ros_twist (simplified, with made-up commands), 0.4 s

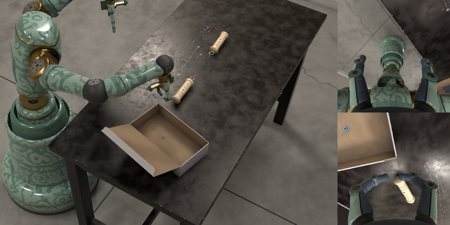R 485 -325 87, -1 0 -100, -37 93 1, 13, tips 0 -13 84, 0 12 85. L 358 -2 208, 0 0 -100, 0 -100 0, 83, tips 0 50 96, 0 -49 97. Camera 150 -1527 1477, 19 62 -76, 97 -25 3

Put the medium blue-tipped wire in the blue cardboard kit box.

right_twist: {linear: {x: 0.048, y: 0.113, z: 0.000}, angular: {x: 0.01, y: 0.00, z: 0.67}}
right_gripper: {position: 0.013}
right_thumb: {thumb_x: 0.000, thumb_y: 0.000, thumb_z: 0.000}
right_index: {index_x: 0.000, index_y: 0.000, index_z: 0.000}
left_twist: {linear: {x: 0.000, y: 0.000, z: 0.000}, angular: {x: 0.00, y: 0.00, z: 0.00}}
left_gripper: {position: 0.083}
left_thumb: {thumb_x: 0.000, thumb_y: 0.000, thumb_z: 0.000}
left_index: {index_x: 0.000, index_y: 0.000, index_z: 0.000}
